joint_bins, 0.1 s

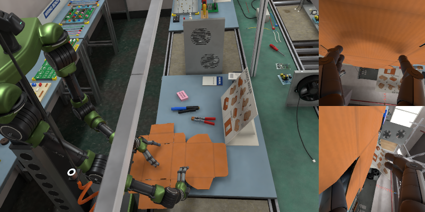R joints 4 35 28 49 -50 -120, 682 -67 54, 24 95 -20, -30 27 92, 59, tips 0 -38 145, 12 38 147, -12 38 147. L joints -38 -6 91 -55 -84 -29, 502 73 37, 70 -4 -71, 0 100 -6, 126, tips 0 74 145, 12 -73 146, -12 -73 147. Torso joints 713. Base. Camera 751 -873 1342, -15 71 -69, 99 10 -11

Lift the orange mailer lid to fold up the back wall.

128 128 128 128 128 128 128 128 128 128 128 128 128 128 128 128 128 128 124 126 131 132 255 128 128 128 128 128 128 128 128 128 128 128 128 128
